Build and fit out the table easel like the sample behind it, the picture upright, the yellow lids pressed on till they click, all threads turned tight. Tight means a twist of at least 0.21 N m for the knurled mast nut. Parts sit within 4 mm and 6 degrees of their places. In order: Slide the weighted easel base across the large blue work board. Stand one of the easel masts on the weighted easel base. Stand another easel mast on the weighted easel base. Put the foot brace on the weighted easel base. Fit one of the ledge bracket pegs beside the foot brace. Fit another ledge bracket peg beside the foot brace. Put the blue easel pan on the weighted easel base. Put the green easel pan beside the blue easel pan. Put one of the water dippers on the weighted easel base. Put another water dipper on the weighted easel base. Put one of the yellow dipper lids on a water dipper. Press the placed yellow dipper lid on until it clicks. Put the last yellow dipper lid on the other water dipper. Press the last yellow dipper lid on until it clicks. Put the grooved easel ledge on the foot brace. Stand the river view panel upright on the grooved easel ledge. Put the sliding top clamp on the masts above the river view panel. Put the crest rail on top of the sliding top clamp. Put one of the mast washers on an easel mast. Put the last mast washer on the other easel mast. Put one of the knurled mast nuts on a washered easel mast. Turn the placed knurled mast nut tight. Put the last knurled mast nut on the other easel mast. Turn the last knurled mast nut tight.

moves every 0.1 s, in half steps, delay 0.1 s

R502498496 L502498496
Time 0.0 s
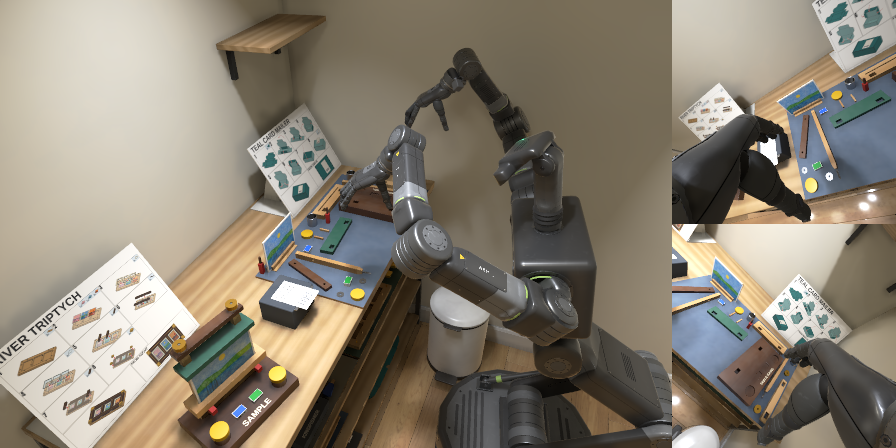C537 R564670600500600500403500525096t515488623i521606624m504606625r487607622l472604602e636679612 L512684518501600501597500475096t515512623i521394624m504394625r487393622l472396602e535658435

E510492
E536471
R502496499 E569445
E594424
E601419
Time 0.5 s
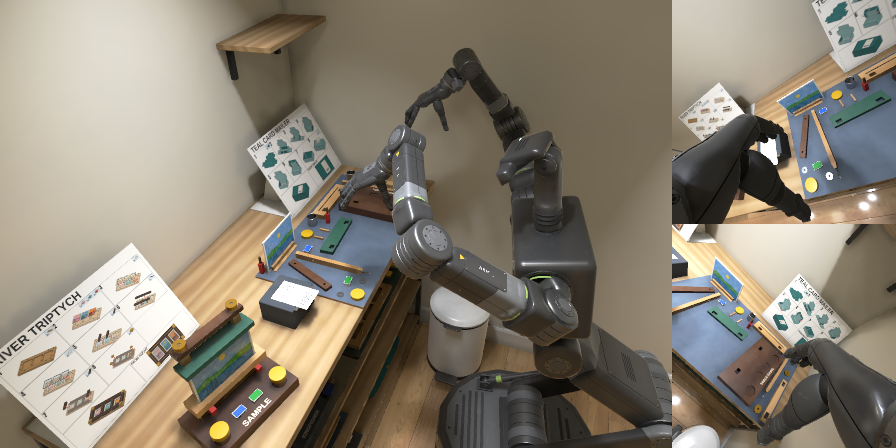C537 R564670600500600500403500525096t515488623i521606624m504606625r487607622l472604602e636679612 L512684518501600500597500475096t515512623i521394624m504394625r487393622l472396602e535658435

E586431
E555456
hold
hold
hold
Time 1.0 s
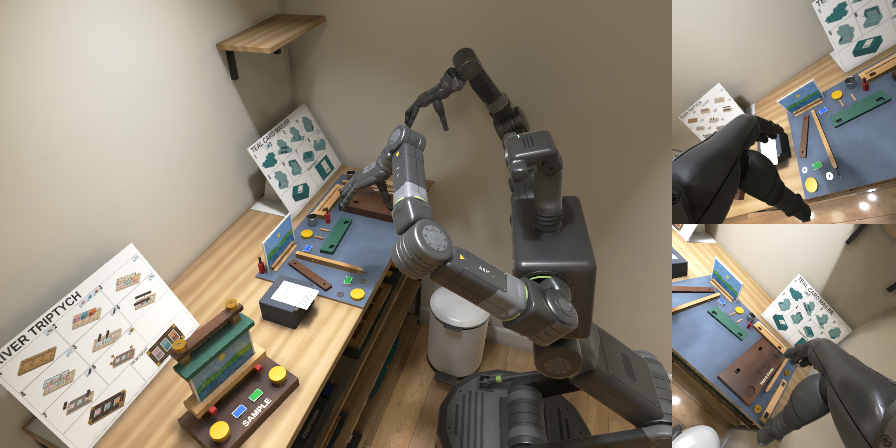C537 R564670600500600500403500525096t515488623i521606624m504606625r487607622l472604602e636679612 L512684518501600500597500475096t515512623i521394624m504394625r487393622l472396602e535658435

hold
L502498498
hold
B501501499
B505504491
B511510478
B519516463
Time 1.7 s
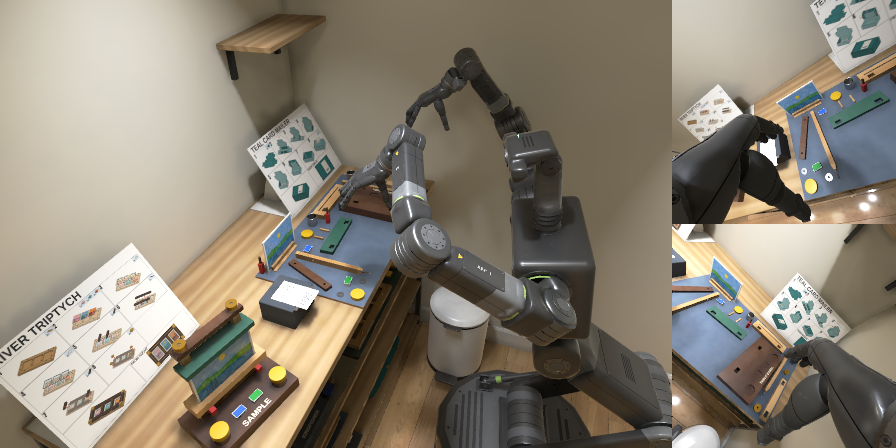C537 R566670601500600500404500527096t515488623i521606624m504606625r487607622l472604602e636679612 L512684520500600500596500473096t515512623i521394624m504394625r487393622l472396602e534658435

L495500495 B527521450
B533526439
R496500499 B538529431
B540530428
B540530426
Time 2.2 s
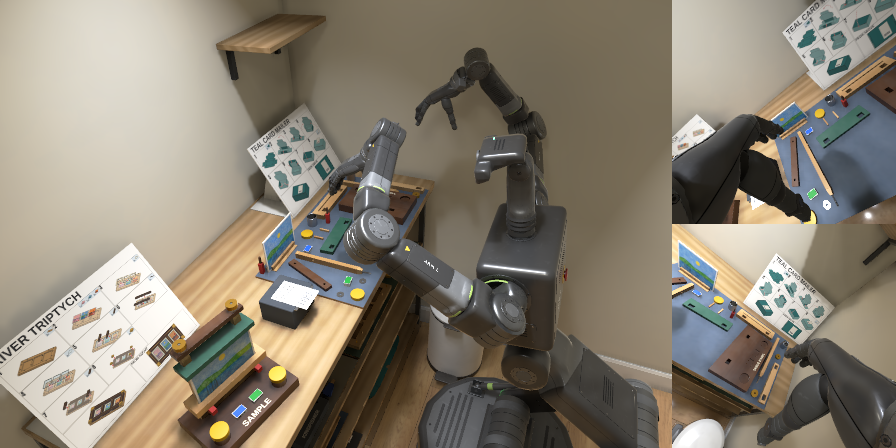C537 R573670604500600500412500547096t515488623i521606624m504606625r487607622l472604602e645679601 L503684536501600500588500453096t515512623i521394624m504394625r487393622l472396602e510658448

B538529428
B536528433
B531524443
B524519455
B517514468
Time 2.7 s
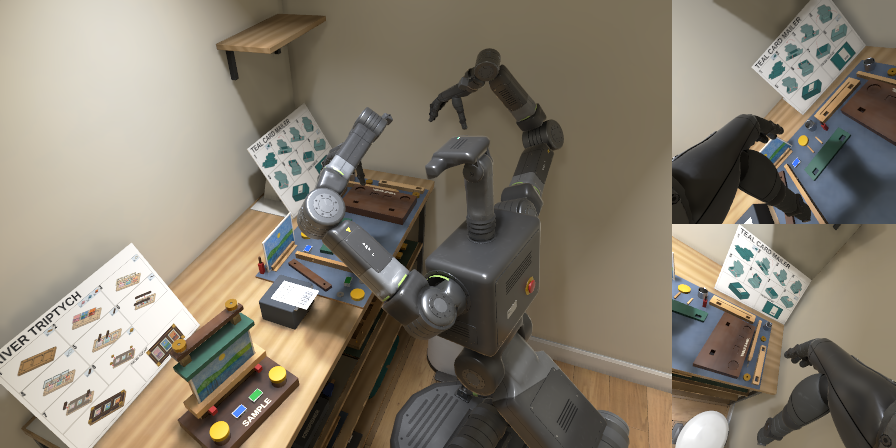C537 R582670606500600500426500567096t515488623i521606624m504606625r487607622l472604602e652679586 L498684558501600500575499433096t515512623i521394624m504394625r487393622l472396602e484658471

B509508482
hold
hold
hold
hold
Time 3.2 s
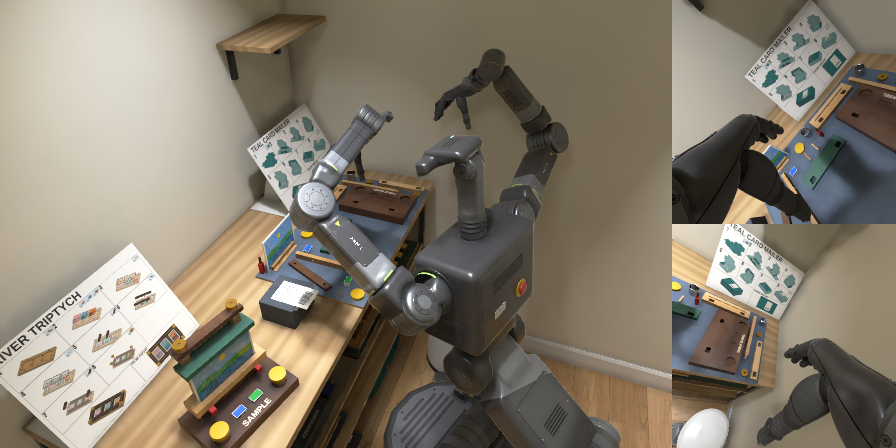C537 R586670606500600500429500570096t515488623i521606624m504606625r487607622l472604602e654679582 L500684562500600500571500430096t515512623i521394624m504394625r487393622l472396602e478657478

hold
hold
hold
hold
hold
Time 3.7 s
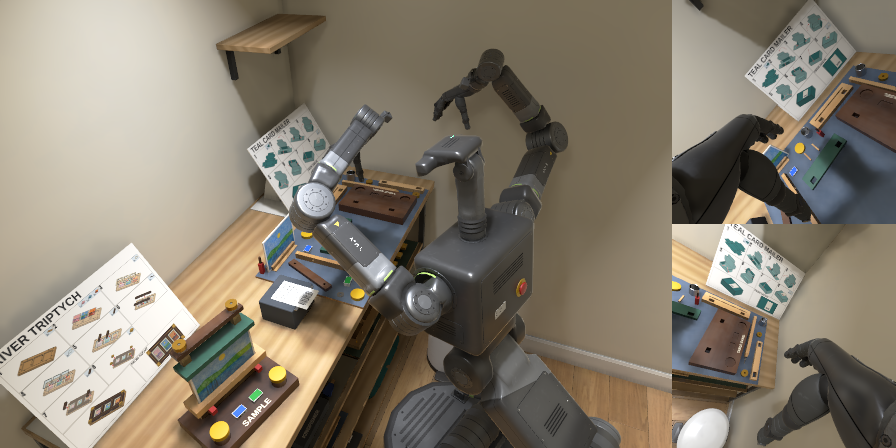C537 R585670607500600500429500570096t515488623i521606624m504606625r487607622l472604602e653679582 L499684562501600500571499430096t515512623i521394624m504394625r487393622l472396602e478658478

R501490494 L502490496e501500504
R501478494e492492506 L501478494e500502510
R502464493e489482509 L501464494e502496512
R503456495e491472508 L502456496501500502500e506486511
R502446496501500502500e493460504 L503446495e510476510
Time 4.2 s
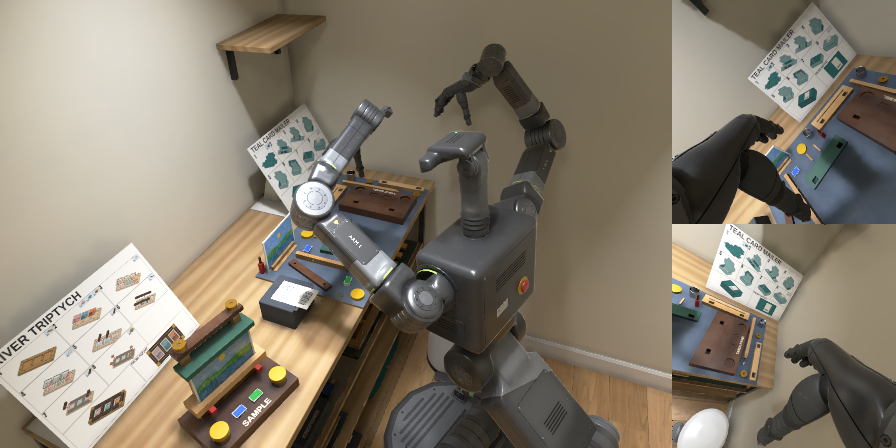C537 R585665606500600500429500570096t515488623i521606624m504606625r487607622l472604602e652677583 L499679561501600500571500430096t515512623i521394624m504394625r487393622l472396602e478658479

R502442496e490456503 L503444495e512472508
R499444496e491454502 L500446497e512468506
R497448497e494454499 L499448498e512466506
R497448497e496454498 L499448498e511466504
R499448498e496454498 L500450497e511464504
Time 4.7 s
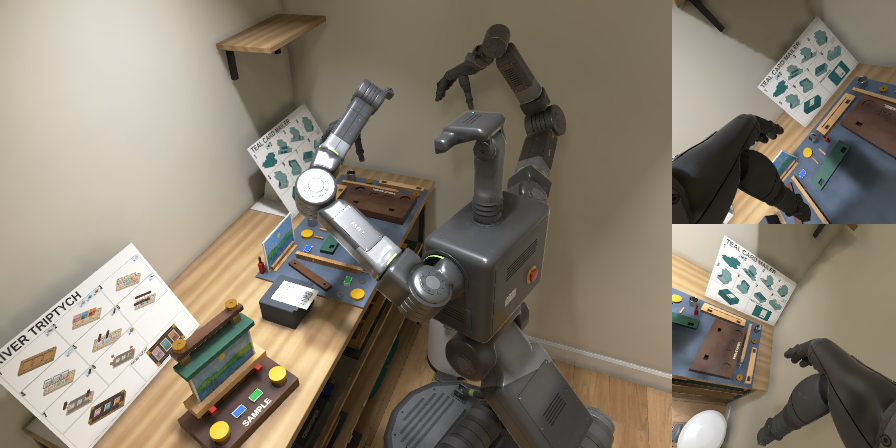C537 R586651606499600500429500570096t515488623i521606624m504606625r487607622l472604602e650666583 L499665561500600501571500430096t515512623i521394624m504394625r487393622l472396602e480650480

R500452497e499456498 L499454496e510464502
R500454497e499458498 L497454497e510466502
R499456498e499460498 L499456498e508468504
R497454497e494458499 L499454498e509468505
R497452497e493458501 L499452498e509466505
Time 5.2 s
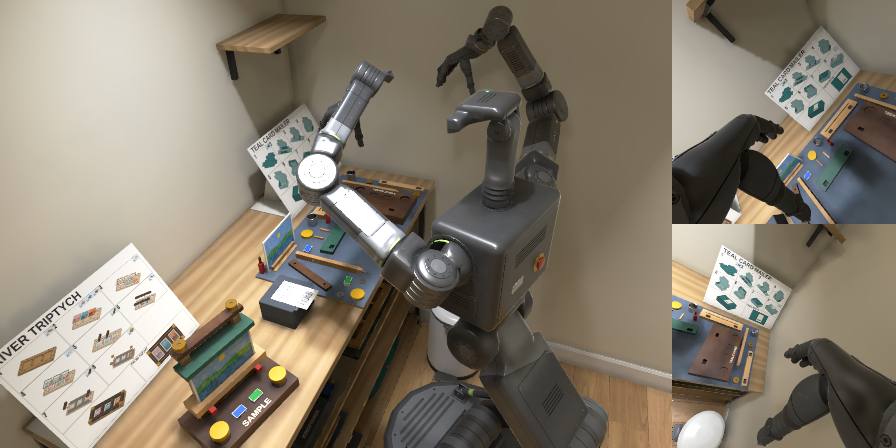C537 R586640606499600500429500570096t515488623i521606624m504606625r487607622l472604602e649655583 L499654561500600500571500430096t515512623i521394624m504394625r487393622l472396602e483641481

R497454497e493460501 L500456497e509468505
R499460498e496464501 L500462497499500498500e507472505
R499458498e494464502 L500458497e508470506
R500454497e491462502 L497456497e506470508
R499454498499500498500e488464504 L499456498e506472508
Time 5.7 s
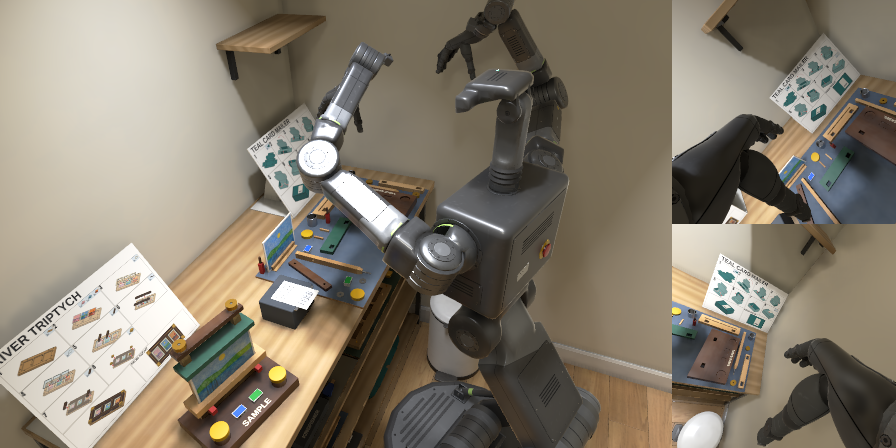C537 R585629606499600500429500570096t515488623i521606624m504606625r487607622l472604602e647645583 L499643561501600500571500430096t515512623i521394624m504394625r487393622l472396602e484633482

R497460497e491466505 L497462497e505478509
R497468497e497470503 L500466497e503482510
R499478496e503482500 L500480497e502494512
Le503504510
hold
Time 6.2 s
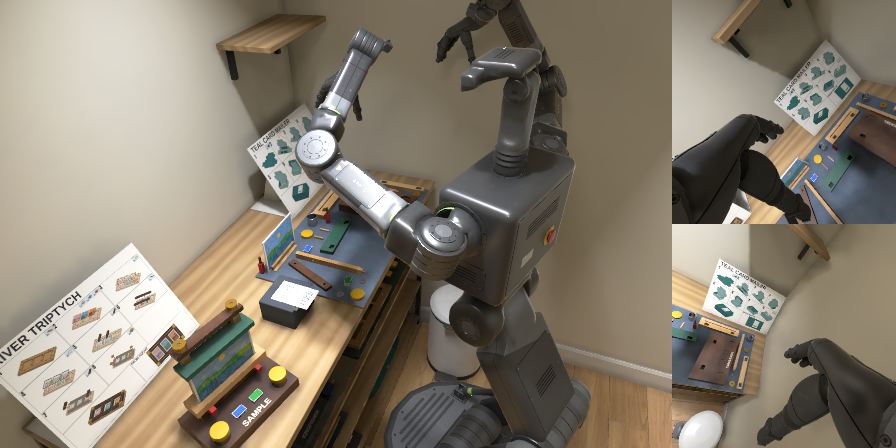C537 R585622607500600499429501570096t515488623i521606624m504606625r487607622l472604602e646637584 L499636562501600500571500430096t515512623i521394624m504394625r487393622l472396602e485628484

hold
hold
hold
L499496496
E497510
E489534
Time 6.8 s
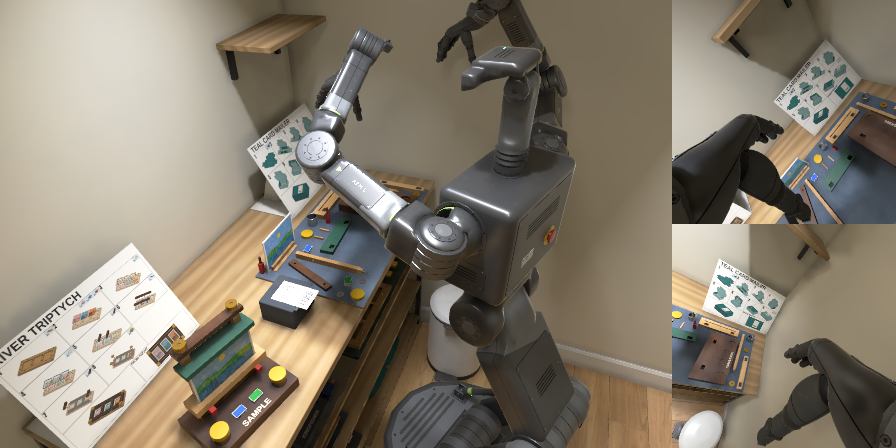C537 R585622606500600499429501570096t515488623i521606624m504606625r487607622l472604602e646637584 L499636562500600500571500430096t515512623i521394624m504394625r487393622l472396602e485629485

E479568
E469599
E464618
E463619
E469602
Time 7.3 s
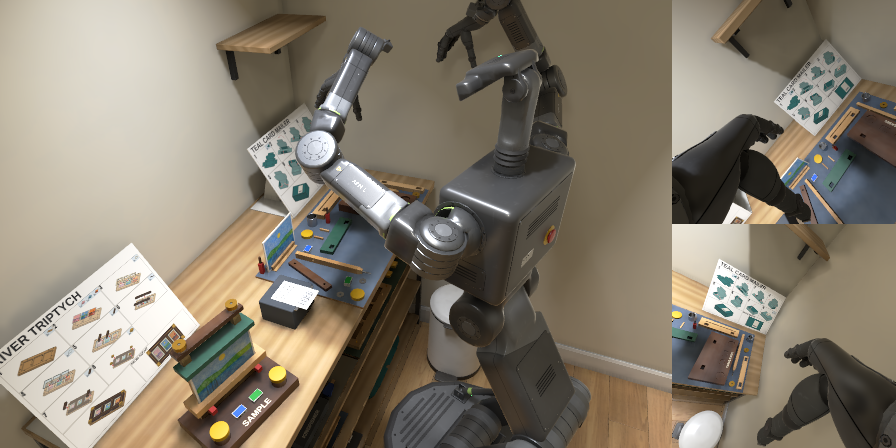C537 R585622607500600499429501570096t515488623i521606624m504606625r487607622l472604602e646637584 L499636562500600500571500430096t515512623i521394624m504394625r487393622l472396602e485629484

E478569
hold
hold
hold
hold
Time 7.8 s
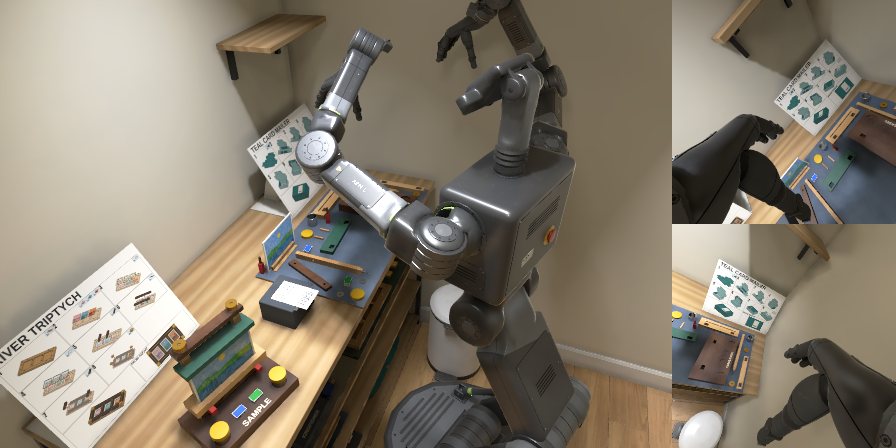C537 R585622607500600499429501570096t515488623i521606624m504606625r487607622l472604602e646637584 L499636562500600500571500430096t515512623i521394624m504394625r487393622l472396602e485629484

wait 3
L498498496
L491498493501500498500
L479498488503502500500
L465500480506504499500
L451502472506504499500e464512465
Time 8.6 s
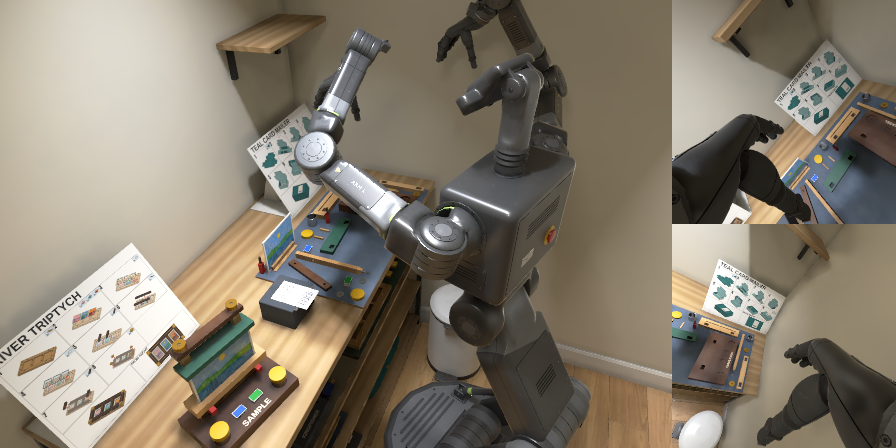C537 R585622607500600499429500570096t515488623i521606624m504606625r487607622l472604602e645637584 L497636561501600501571500430096t515512623i521394624m504394625r487393622l472396602e484630483

L439502465508504499500e455514450
L431504459510506500500e451514439
L424508451510506500500e448520430
L420512440509508502500e447524418
L417514431510508503500e447528406
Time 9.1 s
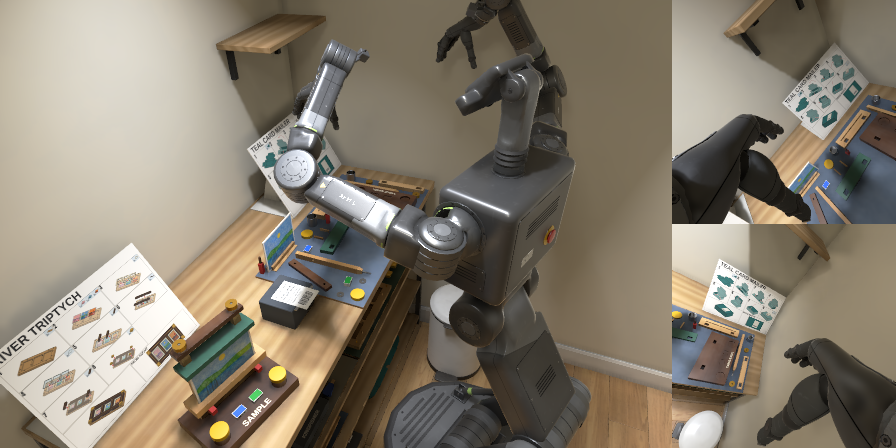C537 R585622606500600499429501570096t515488623i521606624m504606625r487607622l472604602e645637584 L482637553501600508568505427096t515512623i521394624m504394625r487393622l472396602e472634470

L418520424510508503500e451530396
L422522417509506505500e459532393
L429526409508506506500e467532386
L437526405508506509500e476530378
L445528402507506508500e486526378
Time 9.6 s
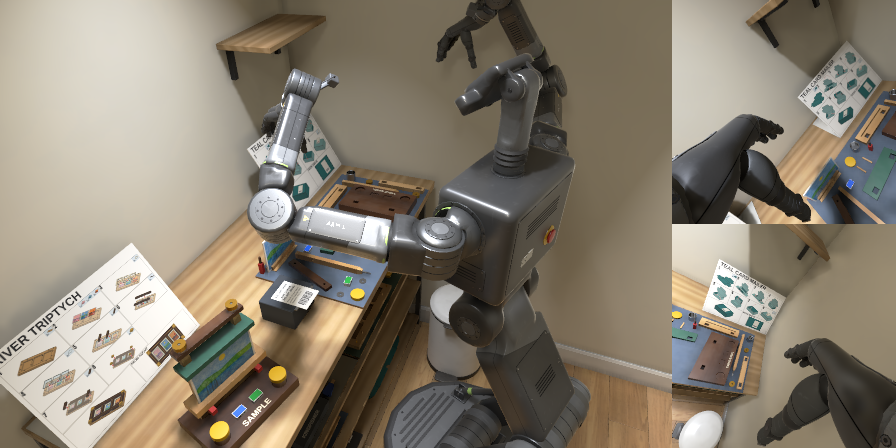C537 R585621606500600499429501570096t515488623i521606624m504606625r487607622l472604602e646637584 L461643535498599516563514423096t515512623i521394624m504394625r487393622l472396602e461641444

L456528403505506509500e496526378
L464530406504506508500e504526387
L473530411503504510500e512520393
L482526418502504507500e518518402
L490524424499504507500e521514410
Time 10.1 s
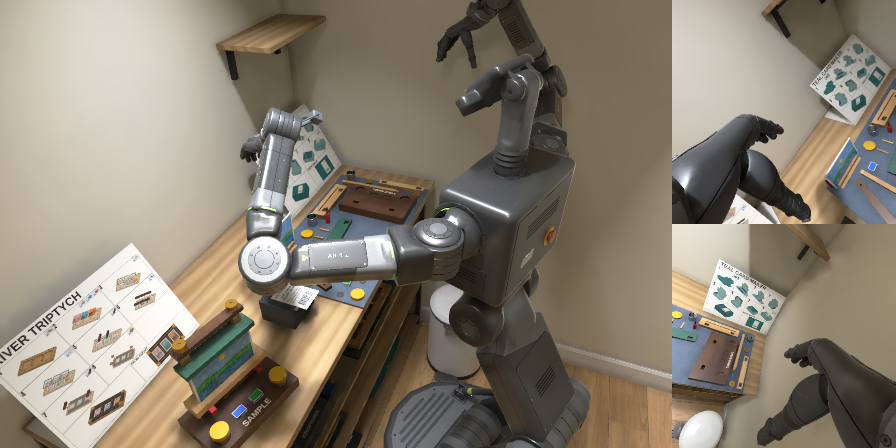C537 R585621606500600499429500570096t515488623i521606624m504606625r487607622l472604602e646637584 L450650512491597521557522421096t515512623i521394624m504394625r487393622l472396602e460648415

L495522435501504506500e523510424
L499516446499502504500e522504439
L499514456499502504500
L502510468
L502506481
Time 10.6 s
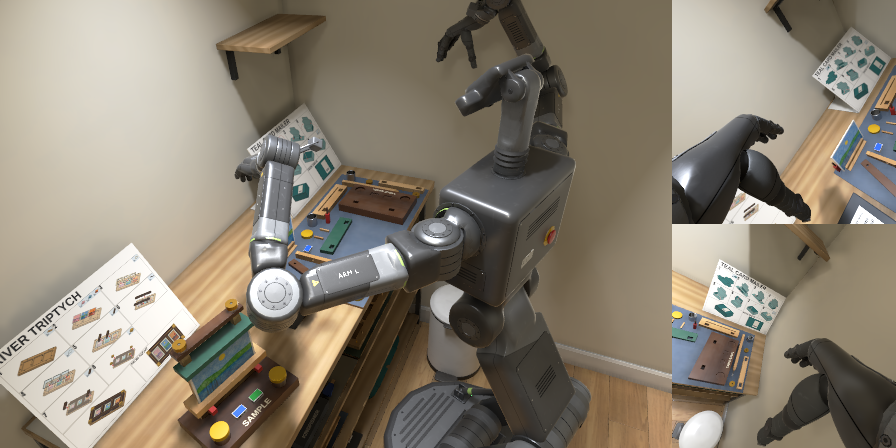C537 R585621606500600499429500570096t515488623i521606624m504606625r487607622l472604602e646637584 L448656497486597522554526420096t515512623i521394624m504394625r487393622l472396602e465650396

hold
L500500497
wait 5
L501496498
hold
hold
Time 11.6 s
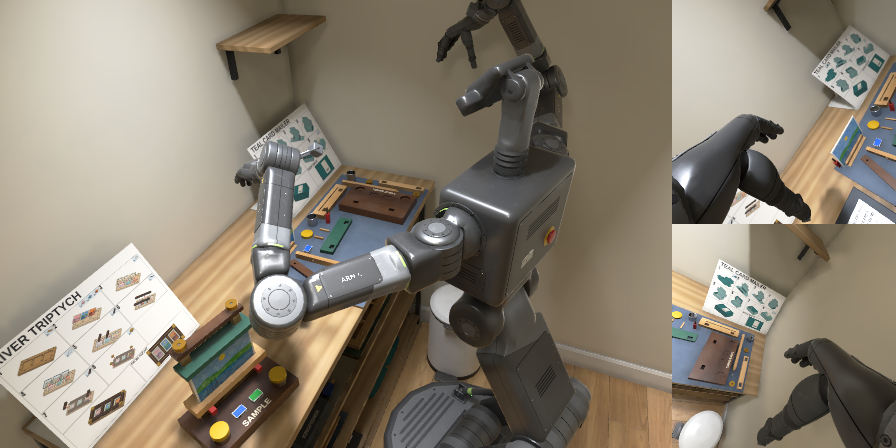C537 R585621606500600499429500570096t515488623i521606624m504606625r487607622l472604602e646637584 L448657494486597522554526420096t515512623i521394624m504394625r487393622l472396602e467650393

hold
Lt502499500i500499499
Lt527482502i501494497m500494499r500498500
Lt554452492i503477488m500480496r499489496l498497498
Lt556425473i504470481m500466488r497476488l495493495
Lt524412456i504474480m500467484r496472483l491486489
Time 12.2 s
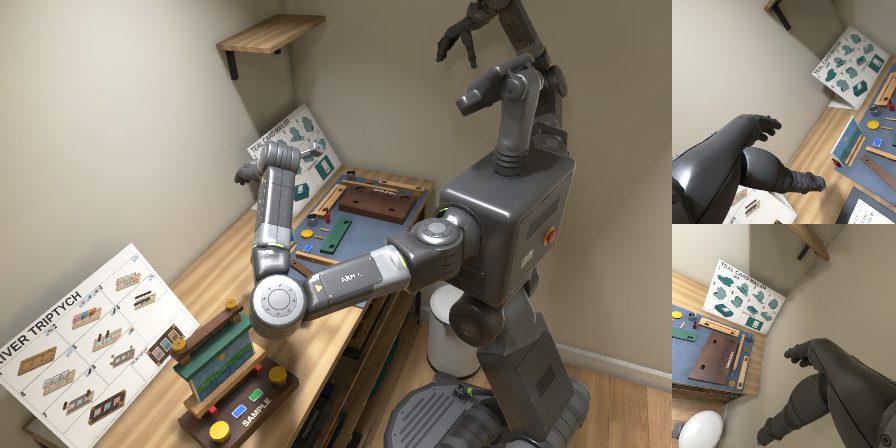C537 R585621606500600499429500570096t515488623i521606624m504606625r487607622l472604602e646637584 L448656494486597522554526420088t558482622i523379617m504379623r487386619l471395602e467650393

Lt488429459m500480486l490484486
Lm500490491r498490492l493489489
Lt489487492i501499499m501494494r499495495l497496495
Lt496501503i501506506m500512509r500502502l499500499
Lt493509512i502516514m501569520r502542519l501515510
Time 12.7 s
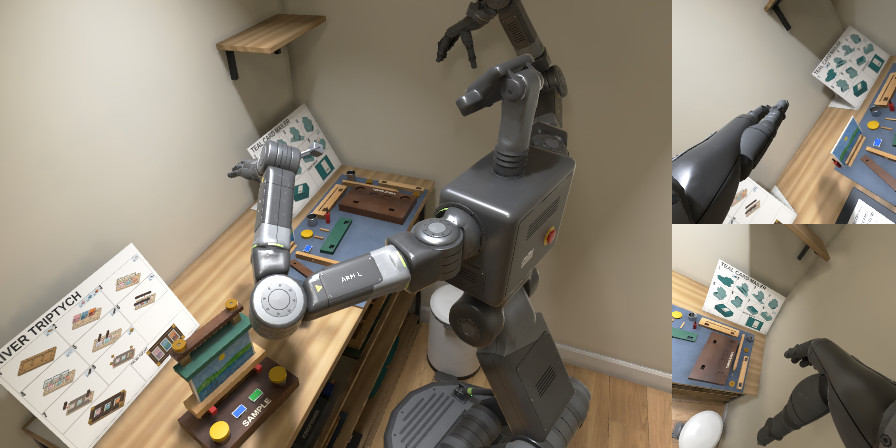C537 R585621606500600499429500570096t515488623i521606624m504606625r487607622l472604602e646637584 L448656494486597522554526420029t561399576i526360601m504350605r483360602l461381590e467650393

Lt485515516i502521516m501605488r506590502l509556512
Lt477516512i502522514m501586449r507594457l516579482
Lt481513506m501539441r504555439l513560456
Lt489508503i500509504r501512456l510523455
Lt495503500r500499485l503501477
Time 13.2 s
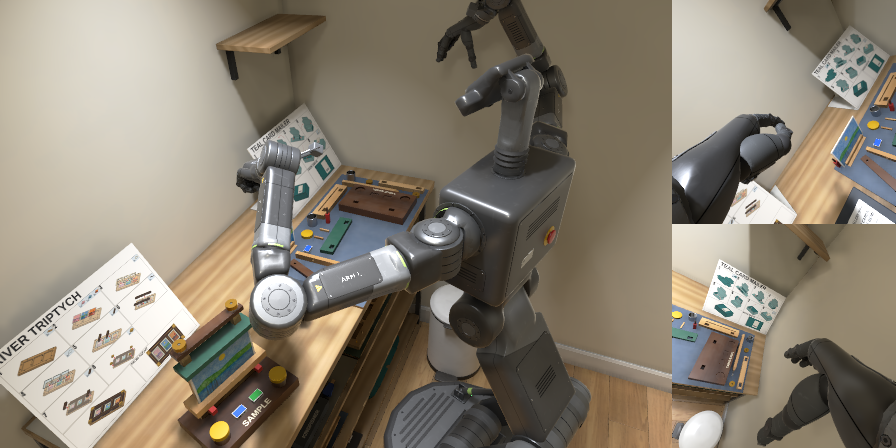C537 R585621606500600499429500570096t515488623i521606624m504606625r487607622l472604602e646637584 L448656494486597522554526420000t535418594i529387621m505460570r490464567l477464569e467650393

Lt499503502m500500497r500499496
Rt502501500i500502499 Lt500502501
Rt527518502i501506497m500506499r500502499 Lt500502500l500500499
Rt554548492i503523487m500519496r499511496l498503498
Rt556575473i505533479m500534488r497525488l495508495
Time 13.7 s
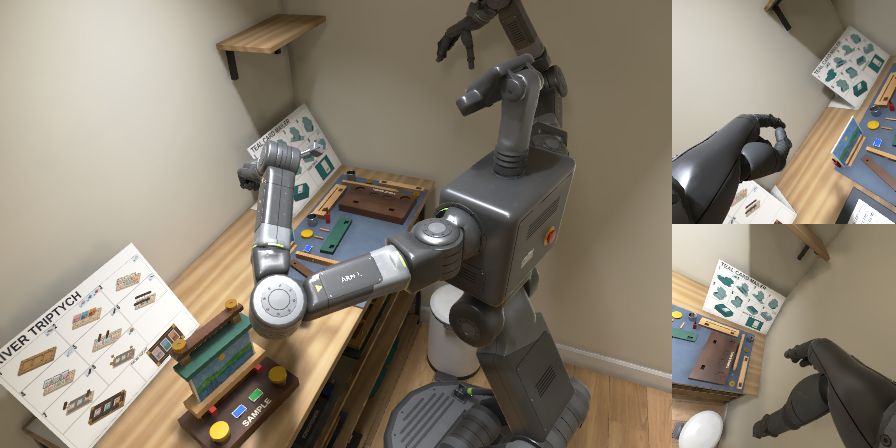C537 R585621606500600499429500570096t532497625i521607624m504610625r487608621l472604602e646637584 L448656494486597522554526420000t533422595i529390622m506460564r490462559l478463555e467650393

Rt524588456i505533475m500533484r496528484l491514489
Rt488571459i503521481m501521486l491515486
Ri501507492m501510491r498510492l494509490
Rt484515492i500500499m500506495r499506495l497506493
Rt495500503i501493507m500487510r500498502l498504495
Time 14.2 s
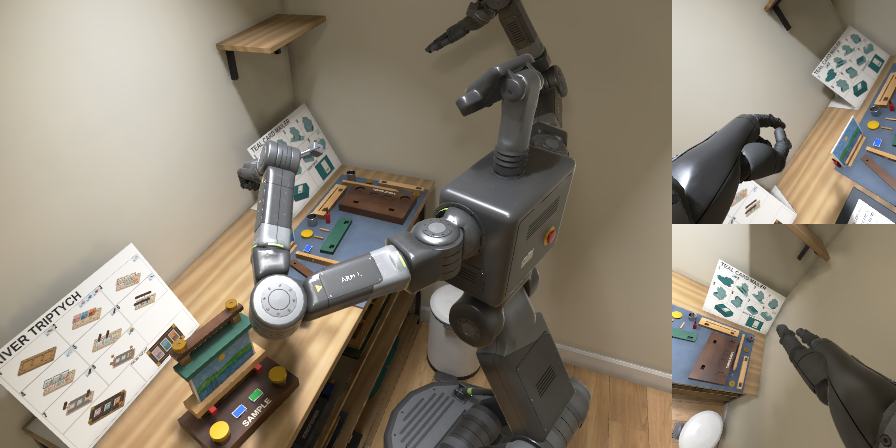C537 R585621606500600499429500570030t561600576i527643598m505649607r483640603l462618591e646637584 L448656494486597522554526420000t533422594i529390622m506460564r490462559l478463555e467650393

Rt494490512i502485514m500436521r502458519l501485510
Rt487484516i503479517m501397490r506409503l509442514
Rt479483512i502478515m501412447r507406457l516419485
Rt480487507m502457443r504444441l514439454
Rt488493503i499489505l509477456
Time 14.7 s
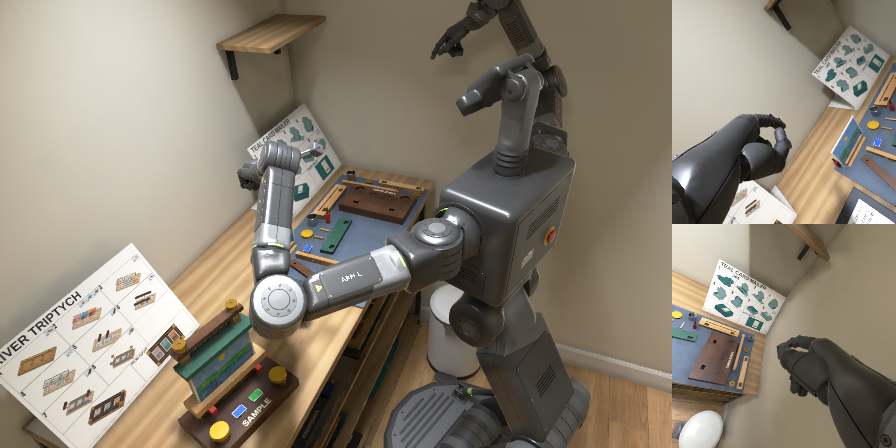C537 R585621606500600499429500570000t540585593i530618618m506541584r489539587l471545591e646637584 L448656494486597522554526420000t533422594i529390622m506460564r490462559l478463555e467650393

Rt496496500l503499477
Rt500497501m500501495r500501494
R498508499503498502500t500498500l500500497 L502506507500498500500
R490534497509492512500r500500498e545524487 L509524525501494496500
R478564493511486519500r500501499e571540477 L519546548501488493500
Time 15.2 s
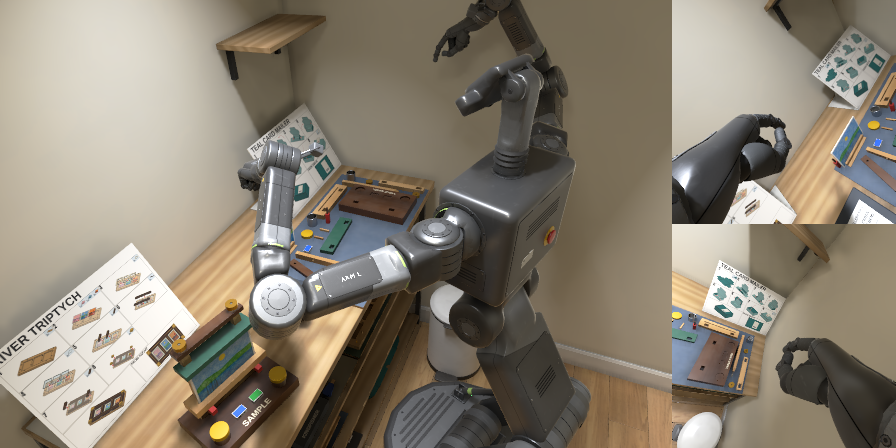C537 R584623606499600501428498569000t533579595i529610621m506540565r490537560l478537555e646637584 L449657495486597522555526420000t533422594i529390622m506460564r490462559l478463555e466650394

R460588489513484523500 L530564566501482488500
R444604484512484520500 L533572579503478487500
R431610482511486516500 L534580584504478485500
R423608478509488512500 L532582586503478487500
R417606476508490509500 L533584584501476486500
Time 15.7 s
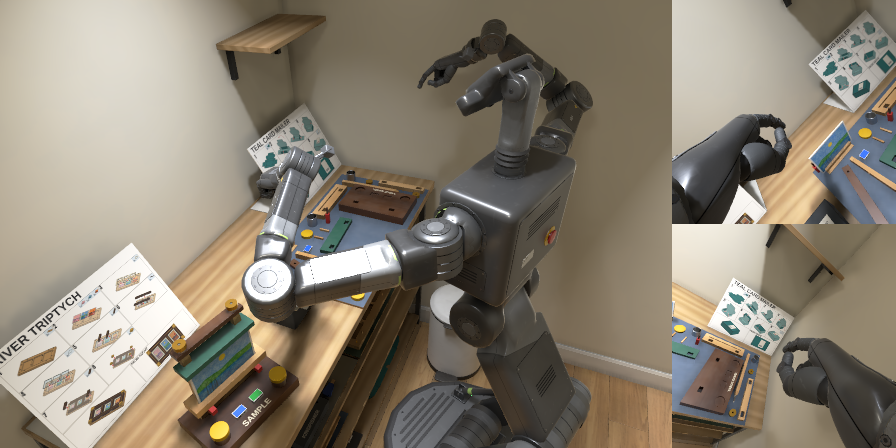C537 R571646604483598510422480559000t532578595i529610621m506540564r490538559l478537555e662648578 L456675513493597521569520431000t533422594i529390622m506460564r490462559l478463555e461655409

R420598479508490506500 L532582583504476485500e492532598
R428588479505492504500 L533582584504476485500
R438572482503494502500 L533582584504476485500
R451556485503496502500 L535582583504478485500
R466538489 L534582580503478487500
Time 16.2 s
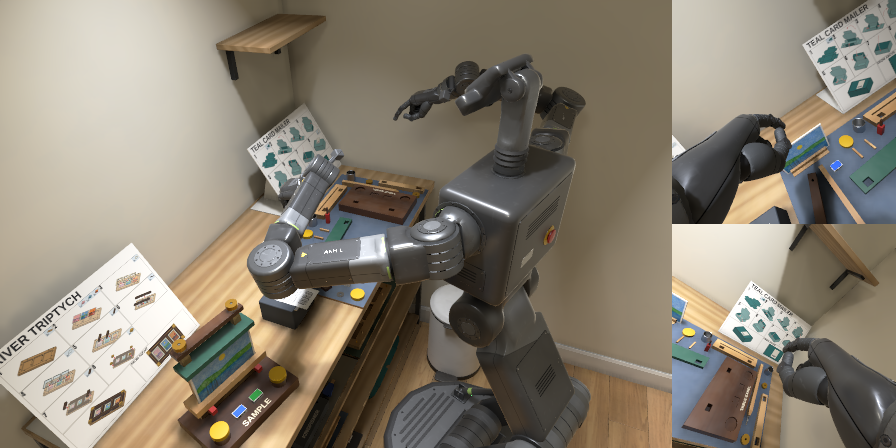C537 R553668600479597513419475552000t532578595i529610621m506540564r490538559l478537555e659652580 L465696535502597522584511447000t533422594i529390622m506460564r490462559l478463555e460665434

R485520491 L536580581503478487500
R495504494 L534576577503478487500e533540589
L530568569503480487500e532532576
L524556557503482490500
L522548547502486491500
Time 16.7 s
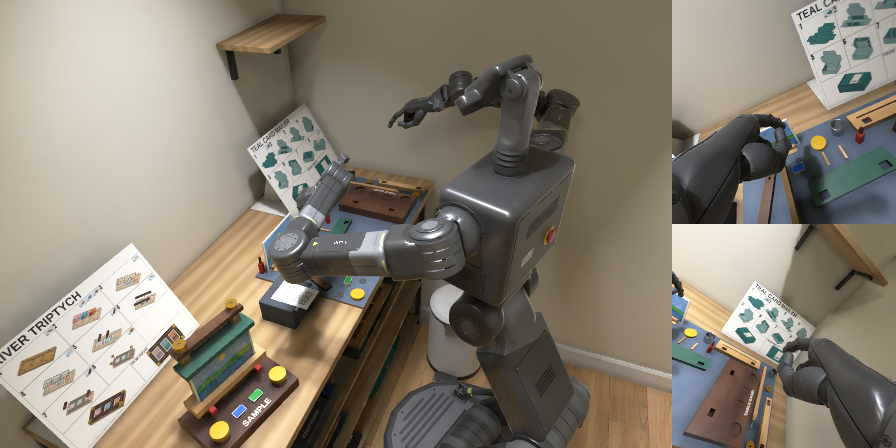C537 R550672599478597514418474552000t532578595i529610621m506540564r490538559l478537555e656654581 L474716555509596525593501463000t533422594i529390622m506460564r490462559l478463555e467676456

L516534532502490494500
L508518516
hold
hold
hold
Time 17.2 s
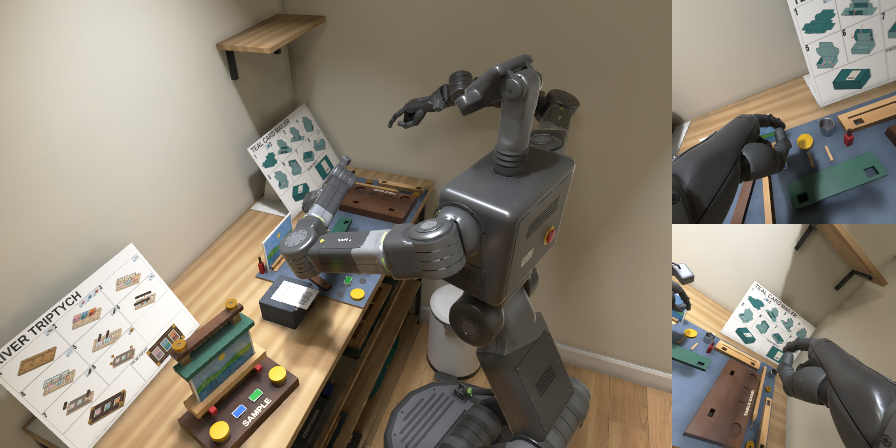C537 R550672599478597514418474552000t532578595i529610621m506540564r490538559l478537555e656654581 L476722561511596526595497469000t533422594i529390622m506460564r490462559l478463555e472680464

hold
R501498498
hold
R502496497
hold
hold
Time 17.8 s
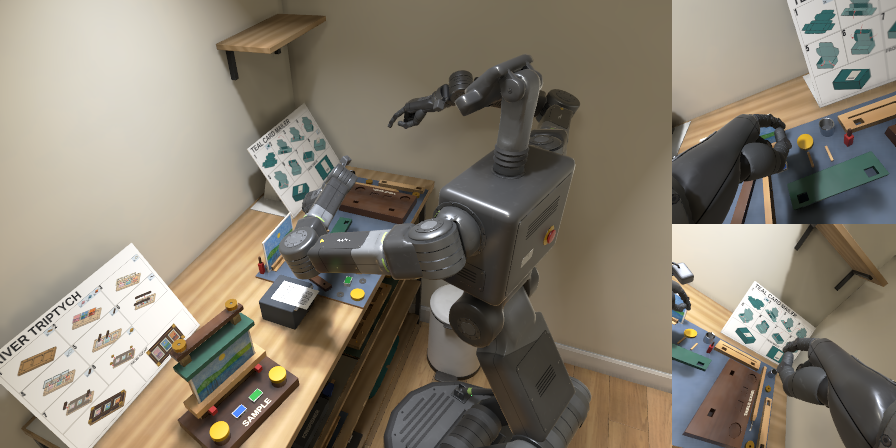C537 R550672599478597514418474552000t532578595i529610621m506540564r490538559l478537555e656654581 L476722561511596526595498469000t533422594i529390622m506460564r490462559l478463555e472680464

hold
B500500497
B500501487
B501503471
B501505454
B501507442
